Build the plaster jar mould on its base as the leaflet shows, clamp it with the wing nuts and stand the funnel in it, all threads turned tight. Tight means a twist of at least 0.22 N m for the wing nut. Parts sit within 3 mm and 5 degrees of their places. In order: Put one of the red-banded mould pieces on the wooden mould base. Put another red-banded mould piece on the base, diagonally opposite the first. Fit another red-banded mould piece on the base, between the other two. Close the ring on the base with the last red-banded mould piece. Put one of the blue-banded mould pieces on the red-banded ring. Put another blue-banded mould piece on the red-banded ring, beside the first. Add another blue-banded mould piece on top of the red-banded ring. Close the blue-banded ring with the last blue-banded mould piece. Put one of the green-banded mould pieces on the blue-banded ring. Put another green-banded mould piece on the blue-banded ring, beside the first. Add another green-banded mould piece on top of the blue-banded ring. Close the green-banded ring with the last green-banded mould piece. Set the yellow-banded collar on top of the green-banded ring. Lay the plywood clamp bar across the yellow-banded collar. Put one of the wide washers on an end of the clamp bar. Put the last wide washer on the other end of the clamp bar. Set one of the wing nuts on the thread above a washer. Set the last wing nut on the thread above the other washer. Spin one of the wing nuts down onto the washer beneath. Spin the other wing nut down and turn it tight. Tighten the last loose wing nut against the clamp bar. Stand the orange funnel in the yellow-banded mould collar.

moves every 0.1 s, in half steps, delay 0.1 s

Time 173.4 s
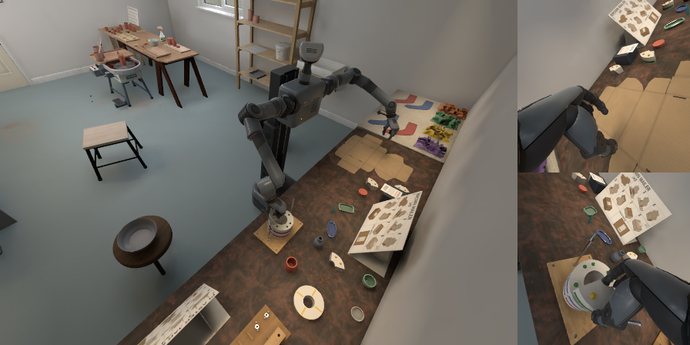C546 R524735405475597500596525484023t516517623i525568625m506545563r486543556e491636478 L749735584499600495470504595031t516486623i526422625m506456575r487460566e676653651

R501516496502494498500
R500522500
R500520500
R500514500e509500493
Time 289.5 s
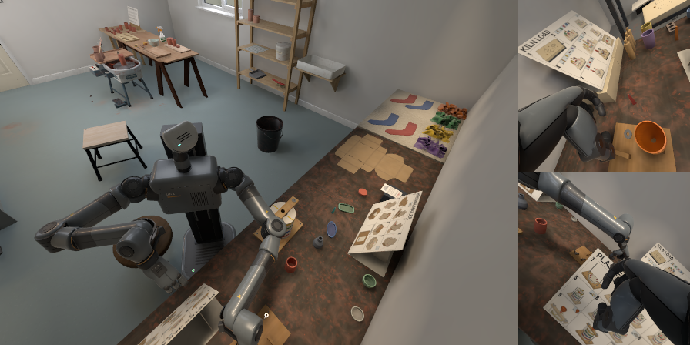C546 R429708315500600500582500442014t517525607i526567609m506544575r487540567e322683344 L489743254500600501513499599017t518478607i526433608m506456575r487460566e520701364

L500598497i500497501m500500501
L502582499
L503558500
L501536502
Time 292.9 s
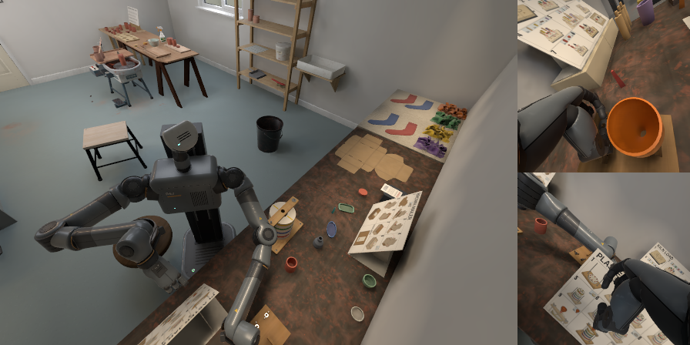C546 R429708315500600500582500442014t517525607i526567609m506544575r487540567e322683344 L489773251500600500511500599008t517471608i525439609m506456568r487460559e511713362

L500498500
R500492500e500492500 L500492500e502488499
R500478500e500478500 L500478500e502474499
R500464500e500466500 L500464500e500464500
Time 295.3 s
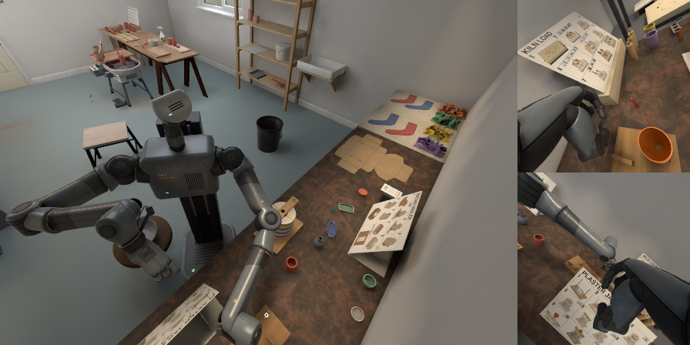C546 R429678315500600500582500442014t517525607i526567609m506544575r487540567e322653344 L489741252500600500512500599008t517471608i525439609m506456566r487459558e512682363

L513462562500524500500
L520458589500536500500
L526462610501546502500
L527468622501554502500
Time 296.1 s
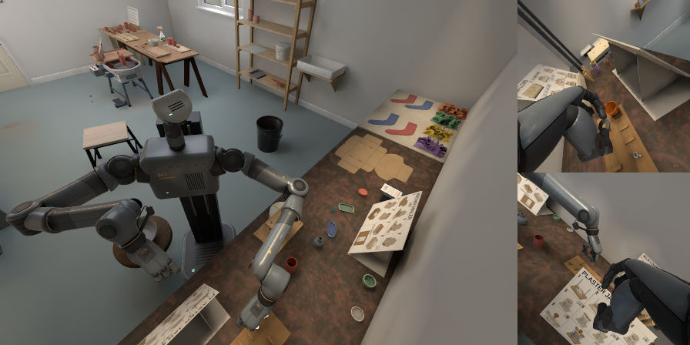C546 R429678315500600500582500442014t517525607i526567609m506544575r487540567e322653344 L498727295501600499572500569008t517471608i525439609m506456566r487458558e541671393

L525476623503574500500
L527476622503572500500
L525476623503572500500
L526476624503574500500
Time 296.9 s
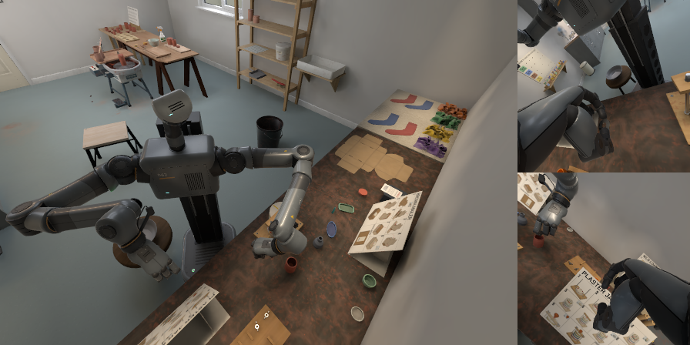C546 R429678315500600500582500442014t517525607i526567609m506544575r487540567e322653344 L510717350501600498595499468008t518471608i525439609m506456566r487458558e548650420

L525478626504554499500
L523484612504542499500
L520488595503530500500e451412538
L516494580503518500500
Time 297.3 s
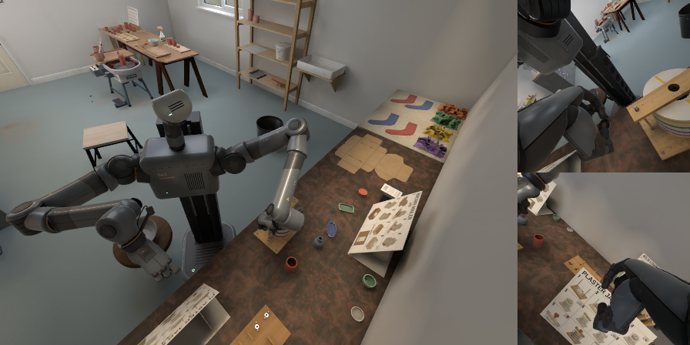C546 R429678315500600500582500442014t517525607i526567609m506544575r487540567e322653344 L515712375501600499577499437008t518471608i525439609m506456566r487458558e540625432

L516502570503510500500
L514518557
L511530542
L505534524
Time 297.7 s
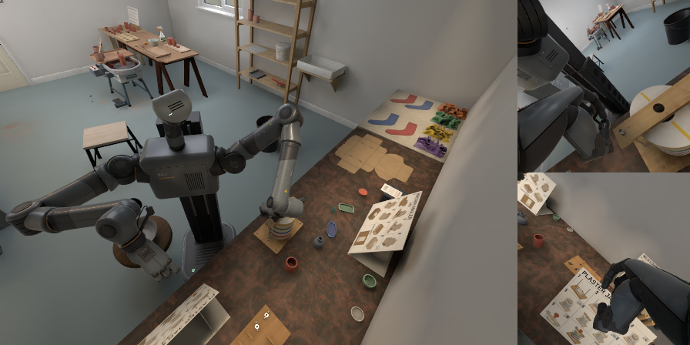C546 R429678315500600500582500442014t517525607i526567609m506544575r487540567e322653344 L518715389500600500573500432008t518471608i525439609m506456566r487458558e532613438

L501530509500500500500
L501518502
hold
hold
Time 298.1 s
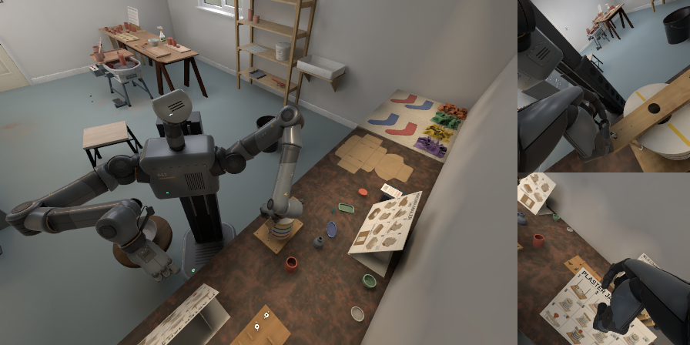C546 R429678315500600500582500442014t517525607i526567609m506544575r487540567e322653344 L519720391500600500573500432008t518471608i525439609m506456566r487458558e533614437

hold
hold
L504498495
L506494491t500497499
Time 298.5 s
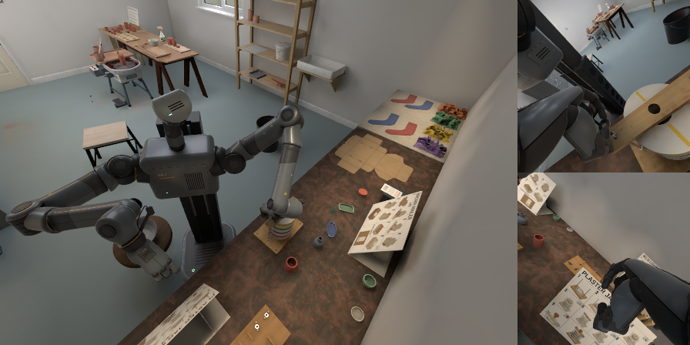C546 R429678315500600500582500442014t517525607i526567609m506544575r487540567e322653344 L519720391500600500573500432008t518471608i525439609m506456566r487458558e533614437

L507494490
L507494492
hold
hold
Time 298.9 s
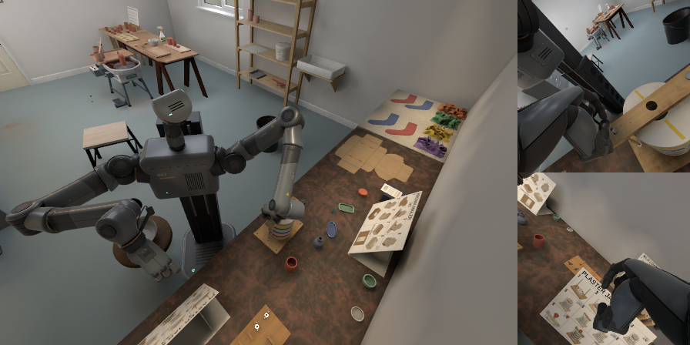C546 R429678315500600500582500442014t517525607i526567609m506544575r487540567e322653344 L520719390500600500573500432008t517472608i525439609m506456566r487458558e533615436

L500500500
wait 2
L502508499
L503518500
L504522502
L504520499
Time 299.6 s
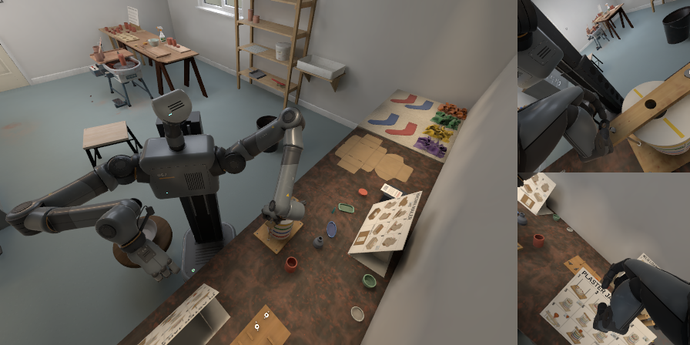C546 R429678315500600500582500442014t517525607i526567609m506544575r487540567e322653344 L520720389500600500573500432008t517472608i525439609m506456566r487458558e534616436

L502514499
L498508501
L494506502
L494506502
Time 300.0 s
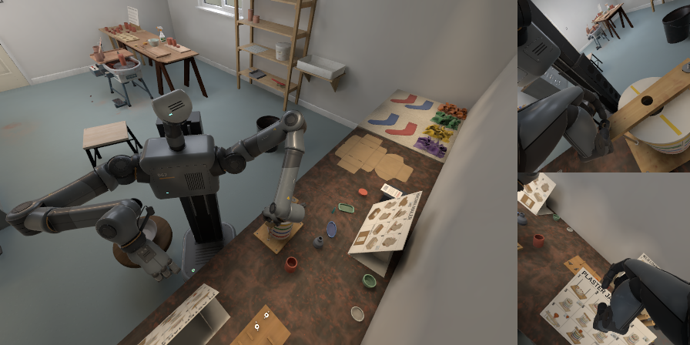C546 R429678315500600500582500442014t517525607i526567609m506544575r487540567e322653344 L521724389500600500573500432008t517472608i525439609m506456566r487458558e536618435

L497506500
L500508500
L502510499
L502510499
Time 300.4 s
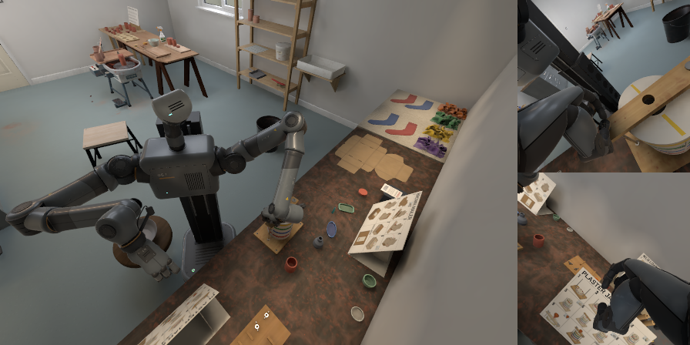C546 R429678315500600500582500442014t517525607i526567609m506544575r487540567e322653344 L520726390500600500573500432008t517472608i525439609m506456566r487458558e537619434

L502510499
L502510499
L503508500
hold
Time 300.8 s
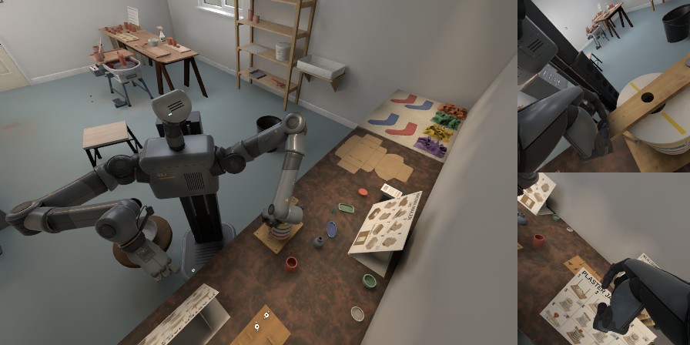C546 R429678315500600500582500442014t517525607i526567609m506544575r487540567e322653344 L520728390500600500573500432008t517471608i525439609m506456566r487458558e538621434

hold
hold
Lt501499499i500502499
Lt499500500i500500501
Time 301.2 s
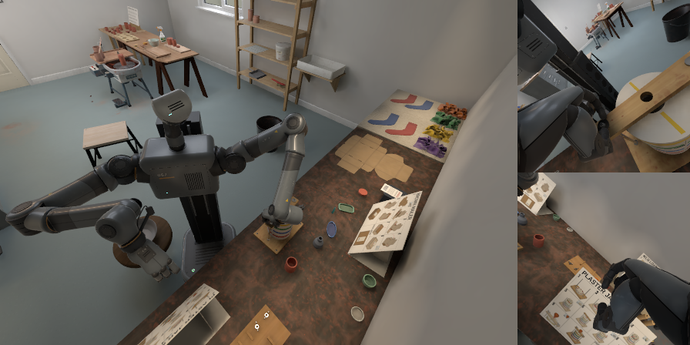C546 R429678315500600500582500442014t517525607i526567609m506544575r487540567e322653344 L520728390500600500573500432008t517471608i525439609m506456566r487458558e538621434

Lt500501500i500499500
Lt500502500i500498500
Lt500503500i500497499
Lt500504500i500494500m500500502r500501502
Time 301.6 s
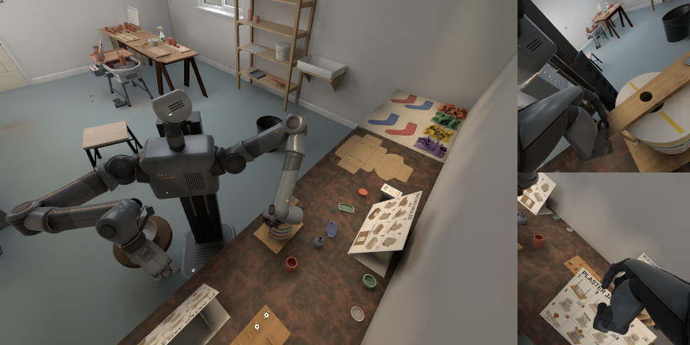C546 R429678315500600500582500442014t517525607i526567609m506544575r487540567e322653344 L520728390500600500573500432009t517472607i525438609m506456566r487458558e538621434

Lt500502500m500500505r500501505
Lm500500506r500502506
L500494500m500500506r500501505
L500482500m500500504r500500504
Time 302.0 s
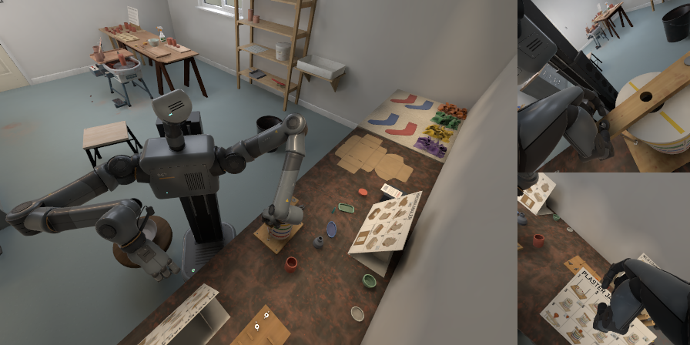C546 R429678315500600500582500442014t517525607i526567609m506544575r487540567e322653344 L520728390500600500573500432015t517475607i526432609m506456570r487459562e538621434

L499468498
L499456498500498500500m500500501r500500502
L498458487500496500500m500500501
L495468466500490500500
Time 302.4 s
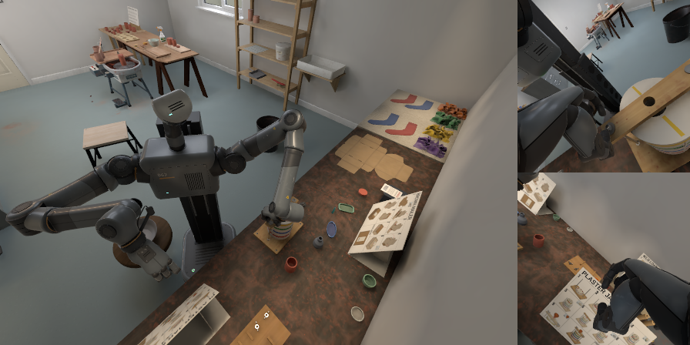C546 R429678315500600500582500442014t517525607i526567609m506544575r487540567e322653344 L520721389500600500573500432015t517475607i526432609m506456574r487460566e535616436

L492488439501482502500t500495500i499505499
L488508409501474502500
L485526392500466500500
L484538383498456501500i500502500
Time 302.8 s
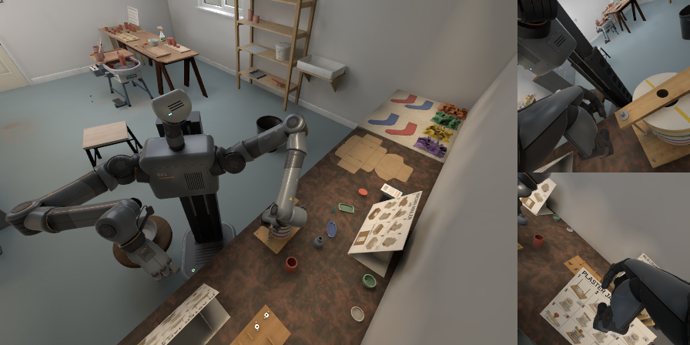C546 R429678315500600500582500442014t517525607i526567609m506544575r487540567e322653344 L518718377500600500582500442010t517472608i526436609m506456575r487460567e540625433

L483542379498450501500t500499500
L482544380498446501500t501501500i500502500m500500499r500500499
L482544380497444500500t500501500i500500501m500500501r500500501
L483544379499442498500t500500499i500501500m500501500r500500499
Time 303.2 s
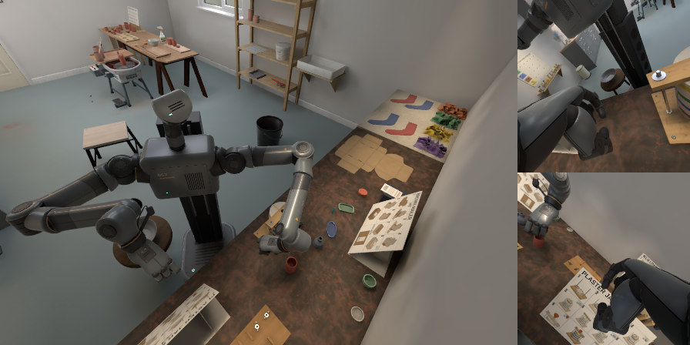C546 R429678315500600500582500442014t517525607i526567609m506544575r487540567e322653345 L515727351499600501597501475007t517470608i525438609m506456575r487460567e548650422

L482544377499442498500t500499500i500499500m500500501r500500501
L482544377497444500500
L483544379496446498500
L483546379496448498500
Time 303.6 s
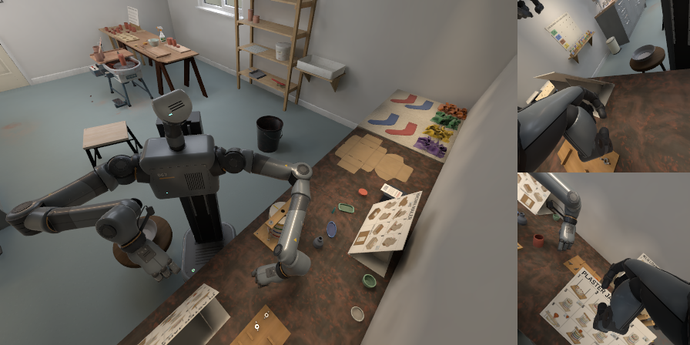C546 R429678315500600500582500442014t517525607i526567609m506544575r487540567e322653344 L511737324499600502598500517007t517470607i525438609m506456575r487460567e547667408

L485548385496454498500m500500499r500500499e468544432
L486554396496462498500e463540433
L487558415496470498500e462540444
L491556440497480500500e465534456
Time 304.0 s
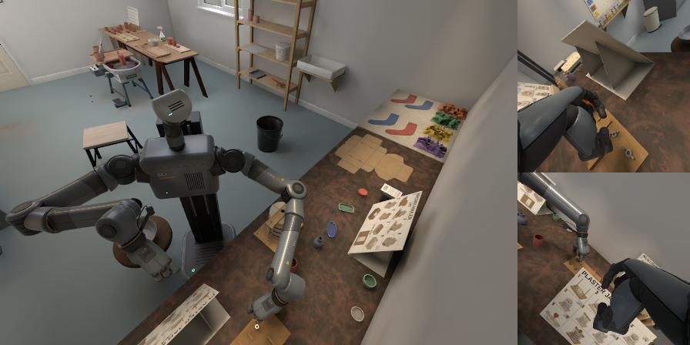C546 R429678315500600500582500442014t517525607i526567609m506544575r487540567e322653344 L507748299500600501587500550007t517470607i525437609m506456575r487460567e539678393

L496558461496488498500e469528468
L500564476
L501560487
L501544494
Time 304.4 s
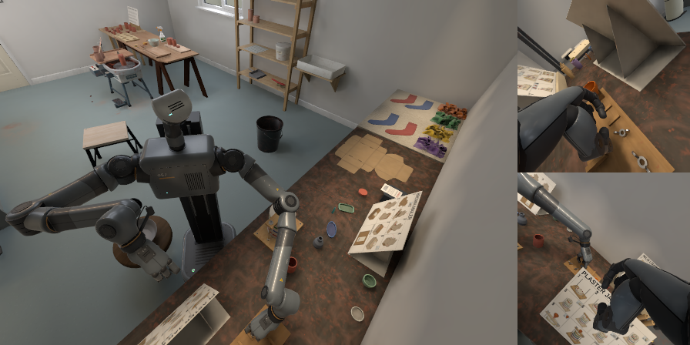C546 R429678315500600500582500442014t517525607i526567609m506544575r487540567e322653344 L506761289500600501581500559007t517470607i525437609m506456575r487460566e532686384

L502526499
hold
hold
L500498500500500500500
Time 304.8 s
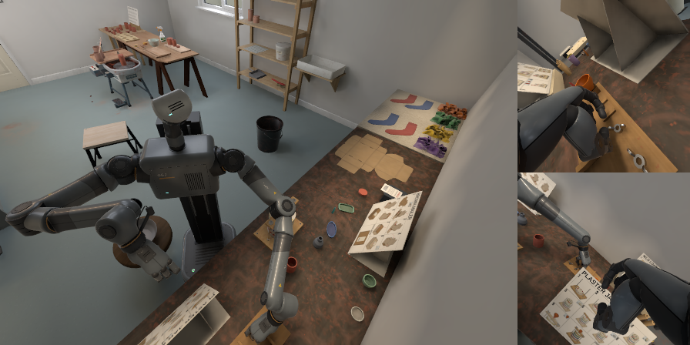C546 R429678315500600500582500442014t517525607i526567609m506544575r487540567e322653344 L506767288500600500581500558007t517470607i525437609m506456575r487460566e529689383

L500500500
hold
L502504499
L502512499
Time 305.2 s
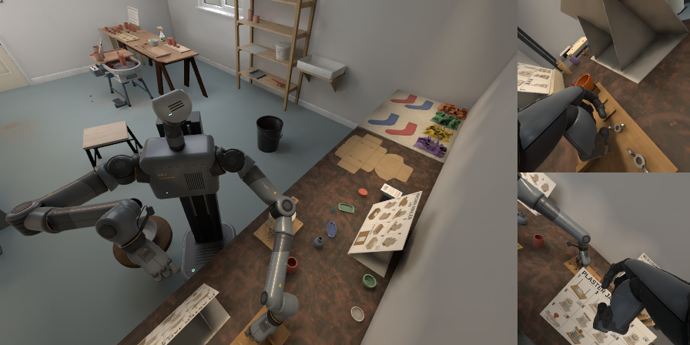C546 R429678315500600500582500442014t517525607i526567609m506544575r487540567e322653344 L506767288500600500581500558007t517470607i525437609m506456575r487460566e529689383

L502520499500502500500
L502528499
L502526499
L500520500
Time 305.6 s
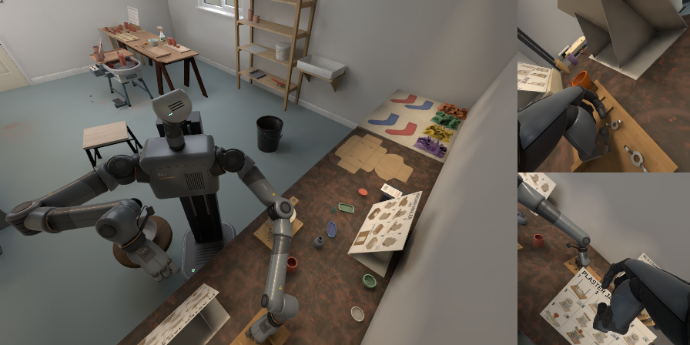C546 R429678315500600500582500442014t517525607i526567609m506544575r487540567e322653344 L507772288500600500582500558007t517470607i525437609m506456575r487460566e526691381

L500512500
L500504500
hold
hold
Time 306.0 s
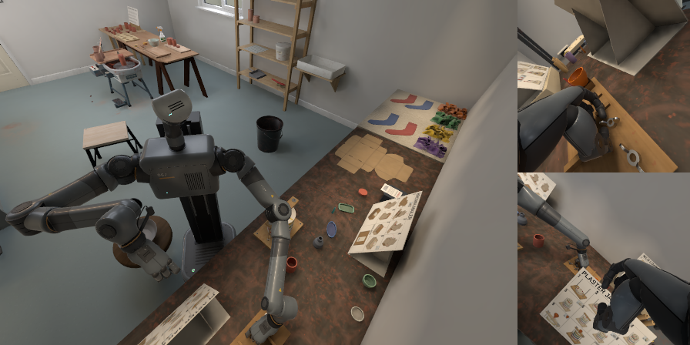C546 R429678315500600500582500442014t517525607i526567609m506544575r487540567e322653344 L507775288500600500582500558007t517470607i525437609m506456575r487460566e525692380

Lt500496500i500505500
hold
Lt500496500i500505500
Lt500497500i500505500
Li500505500
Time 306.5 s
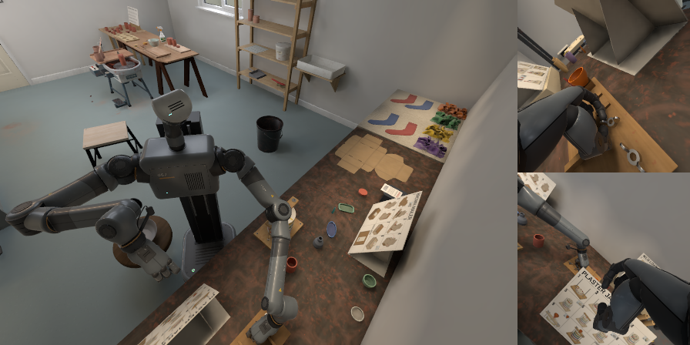C546 R429678315500600500582500442014t517525607i526567609m506544575r487540567e322653344 L507775288500600500582500558000t517466607i525442609m506456575r487460566e525692380

Lt500497500i500505500
Lt500497500i500504500
Lt500499500i500501500
Lt500499499i500502498
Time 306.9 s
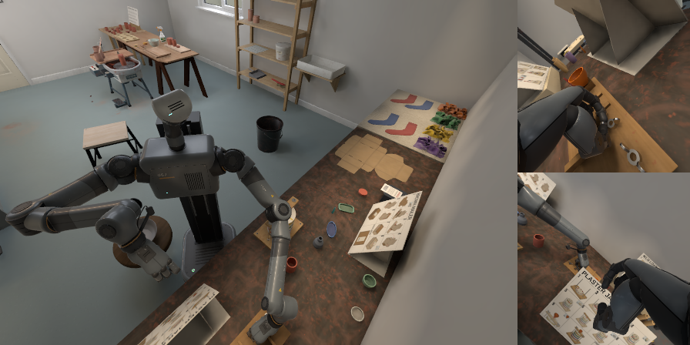C546 R429678315500600500582500442014t517525607i526567609m506544575r487540567e322653344 L507775288500600500582500558000t517464608i524447609m506456575r487460566e525692380

Lt501497498i500504497m500500497r500500497
L500498500
L500492500t501496498m500500497r500500497
L500486500m500500497r500500497
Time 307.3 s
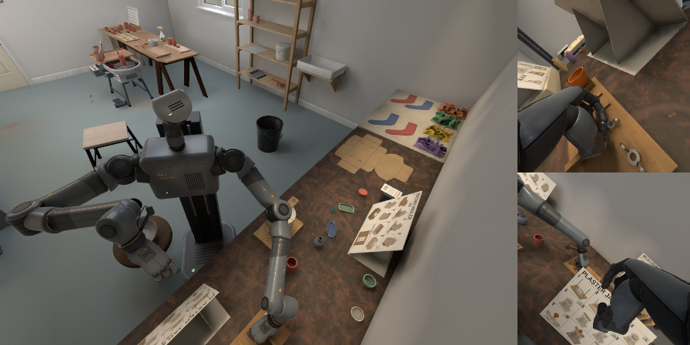C546 R429678315500600500582500442014t517525607i526567609m506544575r487540567e322653344 L507774288500600500582500558000t517463607i524448609m506456572r487460564e525692380

L498482501m500500497r500500497
L498484501m500500497r500500497
hold
Lm500500497r500499498
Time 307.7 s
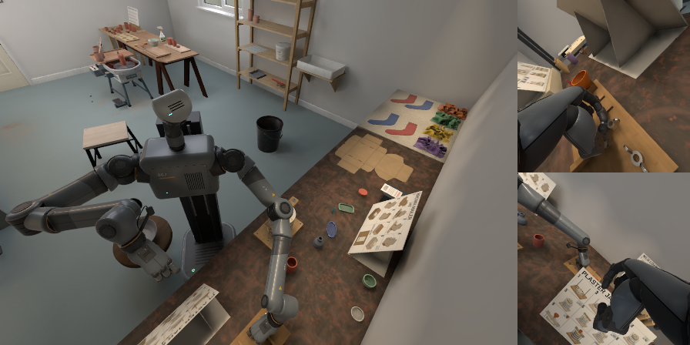C546 R429678315500600500582500442014t517525607i526567609m506544575r487540567e322653344 L507771288500600500582500558000t517463607i524448609m506456569r487460560e526691381

hold
hold
L500486500
L500472500
L501460502500502500500
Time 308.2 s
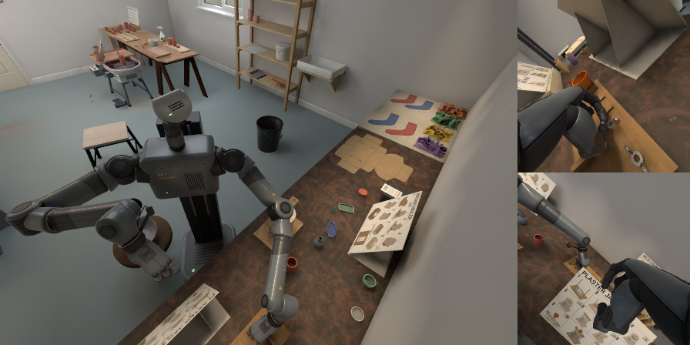C546 R429678315500600500582500442014t517525607i526567609m506544575r487540567e322653344 L506770288500600500582500558000t517463607i524448609m506456566r487459559e527690381

L501448504500506500500e523472508
L502434516500514500500
L503422535501522502500
L507418564501532504500
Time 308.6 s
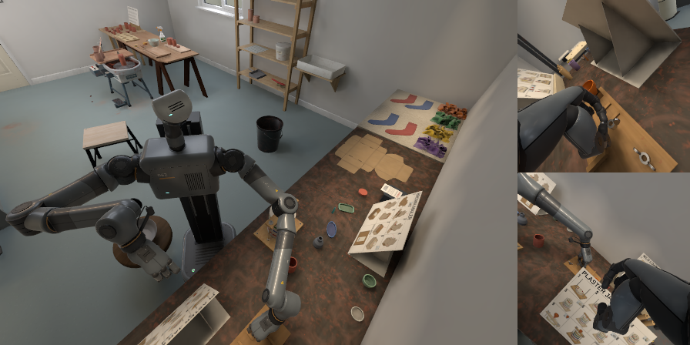C546 R429678315500600500582500442014t517525607i526567609m506544575r487540567e322653344 L507759289500600500585500553000t517463607i524448609m506456566r487459559e532685384

L510420589501542504500
L512430608502552503500e541454559
L512440618504556502500e535452558
L513446619505560504500e528454556
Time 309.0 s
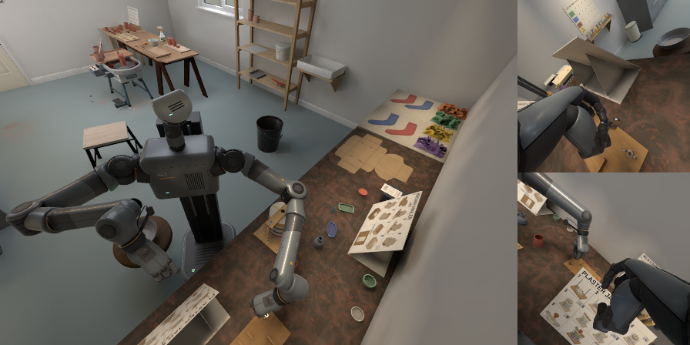C546 R429678315500600500582500442014t517525607i526567609m506544575r487540567e322653344 L509742307498600500597502526000t517463607i524448609m506456566r487459559e542676396

L513448619505562504500e523454552
L511448621505562504500e518454549
L511448621505562504500e515444551
L512448622505562504500
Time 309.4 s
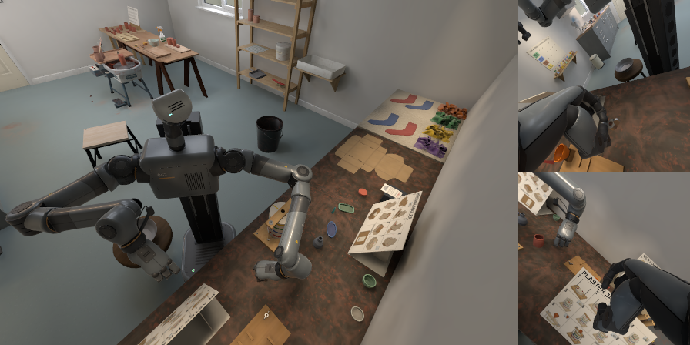C546 R429678315500600500582500442014t517525607i526567609m506544575r487540567e322653344 L511730333497600502598503481000t517463607i524448609m506456566r487459559e547665408

L512448622507558502500
L513448619506554501500
L511450616506548501500
L509456607506538501500
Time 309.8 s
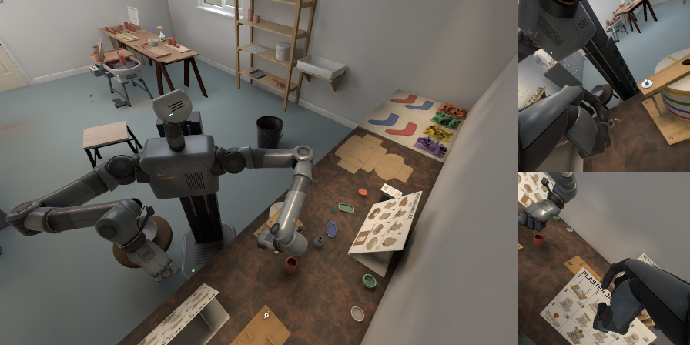C546 R429678315500600500582500442014t517525607i526567609m506544575r487540567e322653344 L514718360498600505581505441000t517463607i524448609m506456566r487459559e548648421

L508464593506528501500
L508476576504518502500
L506490562503510500500
L507510550
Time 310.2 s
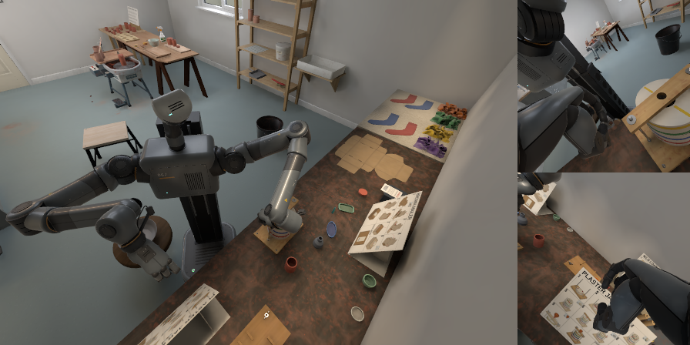C546 R429678315500600500582500442014t517525607i526567609m506544575r487540567e322653344 L516710380499600508566507425000t517463607i524448609m506456566r487459559e541625432

L506526538
L503530520501500502500
L501528504
L500518500
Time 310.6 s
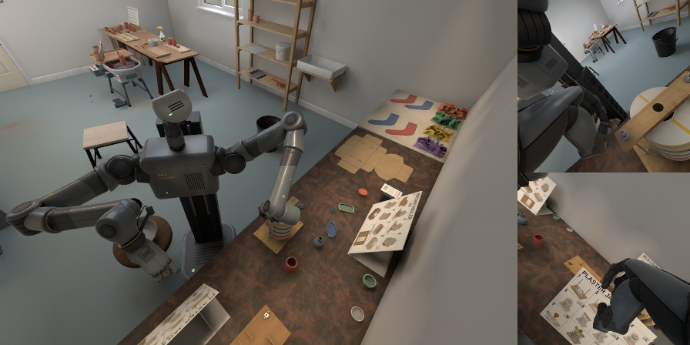C546 R429678315500600500582500442014t517525607i526567609m506544575r487540567e322653344 L516715389499600509564507424000t517463607i524448609m506456566r487459559e537620434

hold
hold
L500498500
hold
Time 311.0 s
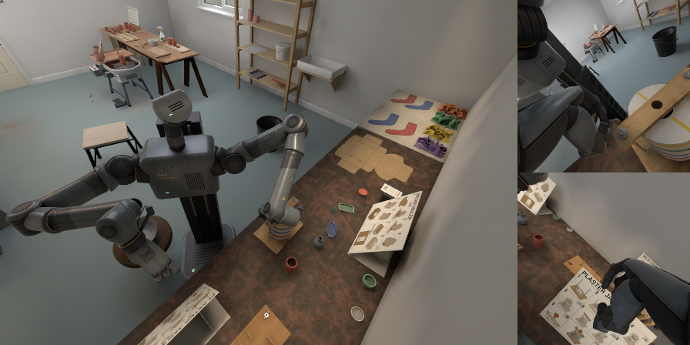C546 R429678315500600500582500442014t517525607i526567609m506544575r487540567e322653344 L516717389499600509564508424000t517463607i524448609m506456566r487459559e538621433

hold
hold
L502500499
hold
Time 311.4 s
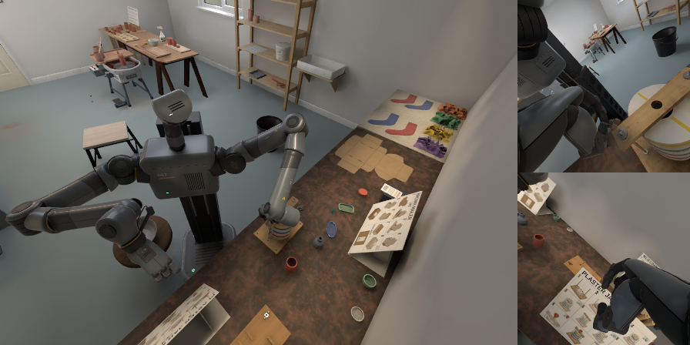C546 R429678315500600500582500442014t517525607i526567609m506544575r487540567e322653344 L517717388499600509564508424000t517463607i524448609m506456566r487459559e538621434

hold
hold
L497510500
L497520500
L498524501
